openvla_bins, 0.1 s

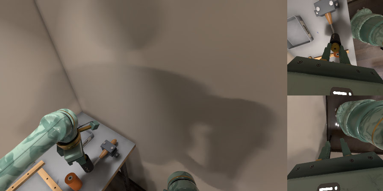R 105 409 511, 0 74 67, -27 65 -71, 33. L -236 236 528, 0 75 67, 44 60 -67, 25. Base. Camera 1518, 0 -75 -66

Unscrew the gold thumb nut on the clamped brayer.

128 128 128 128 128 128 75 128 128 128 128 128 128 0 128 128 128
